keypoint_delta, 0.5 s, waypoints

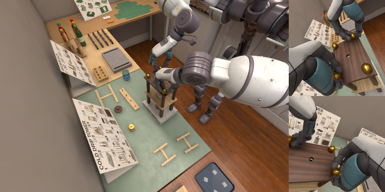R 70 532 573, 1 100 -1, -99 1 -15, 14, tips 20 40 153, 34 76 154, 9 73 153. L 81 533 410, -1 100 -1, 75 0 -66, 14, tips 23 -41 152, 33 -75 153, 8 -76 154. Base. Camera 861, -3 82 58, 100 4 0

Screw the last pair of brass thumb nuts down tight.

R501499497478501483519500523t506523492i498487496m499492497 L498498499472501505529501500t498477491i498511496m500512495 B500500500
